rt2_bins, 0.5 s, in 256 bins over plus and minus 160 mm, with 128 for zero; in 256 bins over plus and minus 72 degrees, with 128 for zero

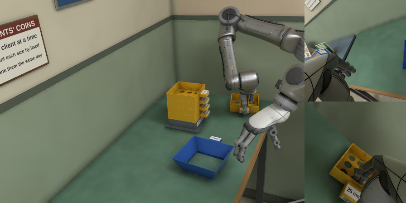R 313 -373 31, 0 1 -100, -47 -88 0, 53, tips 13 16 134, 26 85 136, 7 85 135, -11 43 71. L 580 215 240, 0 0 -100, -100 0 0, 104, tips 9 10 133, 25 -112 135, 6 -113 135, -11 -113 131. Base. Camera 1003 924 807, -16 -89 -44, -97 22 -10

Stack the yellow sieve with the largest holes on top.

0 128 128 128 128 128 128 158 129 133 128 128 121 128 128 122 128 128 128 128 128 128 128 128 128 128 0 128 128 128 128 128 128 128 128 128 128 128 128 128 128 128
